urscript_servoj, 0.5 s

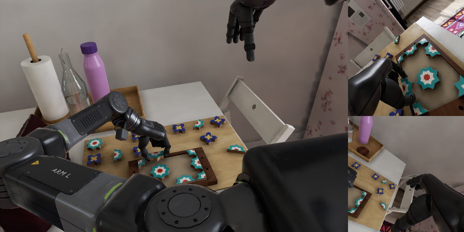R joints 130 14 -77 97 -93 102 -98, 437 22 409, 0 0 -100, 100 0 0, 96, tips 15 -12 123, 21 106 124, 4 106 125, -13 107 122, -28 104 102. L joints 88 56 -92 87 119 -61 -67, 501 242 57, 0 0 -100, -7 100 0, 26, tips 15 -18 124, 15 -73 125, 6 -45 63, -10 -43 56, -22 -42 51. Torso joints 205. Base. Camera -105 248 621, 82 -9 -57, -15 -99 -6
servoj([2.2662, 0.2482, -1.3470, 1.6911, -1.6281, 1.7830, -1.7143]) # right
rq_move(0) # right
set_thumb([0.015, -0.012, 0.123]) # right
set_index([0.021, 0.106, 0.124]) # right
set_middle([0.004, 0.106, 0.125]) # right
set_ring([-0.013, 0.107, 0.122]) # right
set_little([-0.028, 0.104, 0.102]) # right
servoj([1.5341, 0.9827, -1.6034, 1.5199, 2.0840, -1.0675, -1.1627]) # left
rq_move(187) # left
set_thumb([0.015, -0.018, 0.124]) # left
set_index([0.015, -0.073, 0.125]) # left
set_middle([0.006, -0.045, 0.063]) # left
set_ring([-0.010, -0.043, 0.056]) # left
set_little([-0.022, -0.042, 0.051]) # left
set_torso([0.205])
set_base([0.000, 0.000, 0.0000])

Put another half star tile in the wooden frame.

servoj([1.5160, 0.9831, -1.6066, 1.5294, 2.0689, -1.0417, -1.1667]) # left
rq_move(227) # left
set_thumb([0.016, -0.028, 0.123]) # left
set_index([0.016, -0.064, 0.124]) # left
set_ring([-0.010, -0.042, 0.056]) # left
